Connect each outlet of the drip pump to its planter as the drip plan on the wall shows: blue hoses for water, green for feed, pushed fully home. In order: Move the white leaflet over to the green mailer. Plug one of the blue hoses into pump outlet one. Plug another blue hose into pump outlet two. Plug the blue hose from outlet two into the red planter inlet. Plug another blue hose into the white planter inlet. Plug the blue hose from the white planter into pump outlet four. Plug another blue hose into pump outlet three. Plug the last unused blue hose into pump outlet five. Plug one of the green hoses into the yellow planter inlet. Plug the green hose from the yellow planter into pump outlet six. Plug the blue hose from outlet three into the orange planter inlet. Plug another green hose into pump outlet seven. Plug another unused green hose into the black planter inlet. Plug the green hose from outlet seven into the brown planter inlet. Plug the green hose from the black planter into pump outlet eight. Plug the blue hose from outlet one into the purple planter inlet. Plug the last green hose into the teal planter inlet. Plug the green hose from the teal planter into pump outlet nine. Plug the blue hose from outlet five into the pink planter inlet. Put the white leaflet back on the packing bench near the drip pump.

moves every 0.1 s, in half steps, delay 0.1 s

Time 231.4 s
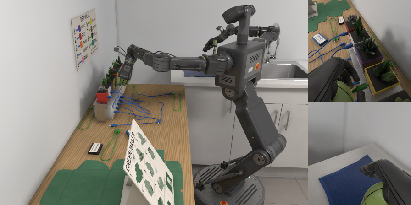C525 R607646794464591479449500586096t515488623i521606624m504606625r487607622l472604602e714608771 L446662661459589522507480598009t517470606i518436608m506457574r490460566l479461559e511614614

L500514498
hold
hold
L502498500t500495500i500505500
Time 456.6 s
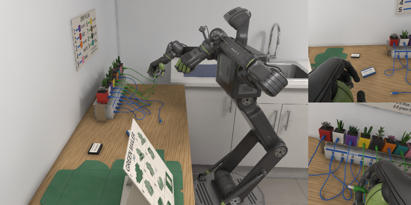C525 R505655657491591460402500521002t518534606i519557607m507545563r490543556l478542551e548633747 L536612570484590539592500539009t517470606i518436607m507456574r490460566l478461559e615603512

R555570553498456499500t501509496i501492496
R548566559498464499500t501510495i501492495
R536554574500484500500t501511495i502491495
R523542589500504500500i502490494
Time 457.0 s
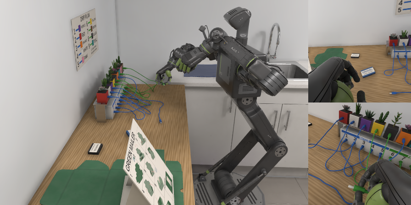C525 R517670670504591459400501492001t518534606i519556607m507545563r490543556l478542551e569635765 L536612570484591539592500539009t517470606i518436607m507456574r490460566l478461559e615603512

R512534598500516500500t501509496i502491495
R507528601500524500500t501506497i501494497
R498524599500532500500t501504498i501496498
R491520593500540500500
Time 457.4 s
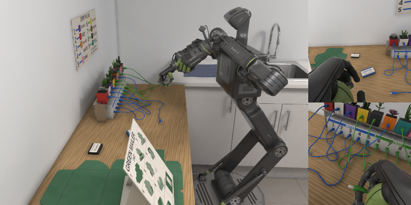C525 R519677691498591459400500506002t518534606i519557607m507545563r490543556l478542551e589627774 L536612571484591539592500539009t517470606i518436607m507456574r490460566l478461559e615603512

R481514576500546500500
R473508562500550500500t500505498
R469504550500552500500t500506497i501495497
R466504547500552500500
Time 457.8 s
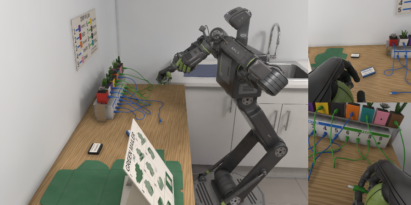C525 R514680707483591462408500540002t518534607i519557607m507545563r490543556l478542551e592625775 L536612570484591539592500539009t517470606i518436607m507456574r490460566l478461559e615603512

R465504545500550498500t501507497i501494497
R464504541500550498500t501508496i501493496
R457504535500550500500t501509496i501492496e449526483
R450506530500550498500t501508496i501493496
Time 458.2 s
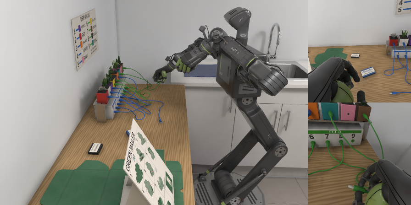C525 R505681717471591470430501571002t518534606i519556607m507545563r490543556l478542551e584630772 L536612571484591539592500539009t517470606i518436607m507456574r490460566l478461559e615603512

R441506522497550497500t501509496i502492496
R438508514495552497500t501508497i502493497
R433508513495550497500t501509496i501492496
R437508511495546497500t501510495i501491494
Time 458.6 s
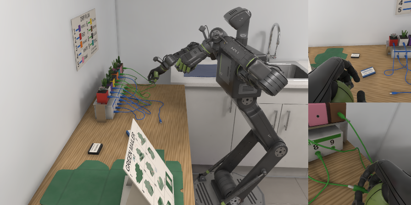C525 R492683722463591481462504592002t518534607i520556607m507545563r490543556l478542551e568638764 L536612570484591539592500539009t517470606i518436607m507456574r490460566l478461559e615603512

R462502505498530499500t501509496i501492495
Rt501510495i501491495
Rt501509496i500492496
Rt500505498i500495498
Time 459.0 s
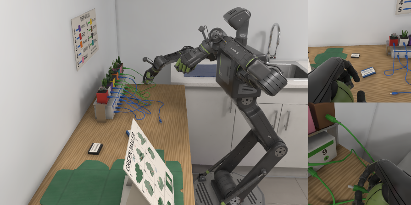C525 R485684723461591486479506598001t518534606i519556607m507545563r490543556l478542551e563640759 L536612570484591539592500539009t517470606i518436607m507456574r490460566l478461559e615603512

R502500501i501496498
hold
R514484489500488502500
R540454468503468503500i501495497
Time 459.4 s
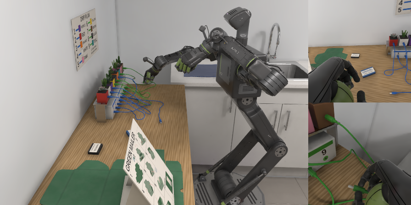C525 R485684723461591486478506597002t518534607i519557608m507545563r490543556l478542551e564640760 L536612570484591539592500539009t517470606i518436607m507456574r490460566l478461559e615603512

R559432455505454503500
R566426450505448503500
R564428446505448503500t501507497i501494497
R556432440505450503500t501508496i501493496
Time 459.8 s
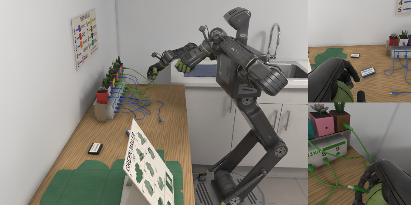C525 R497671713465591476447502585002t518534607i519557607m507545563r490543556l478542551e571633766 L536612570484591539592500539009t517470606i518436607m507456574r490460566l478461559e615603512

R543436430504452501500t501509495i501492495e498476500
R531440419502458500500t501510495i501491495e472484486
R520446409500464500500t501511495i502490494e451492472
R513450407500466500500t501509496i502491495
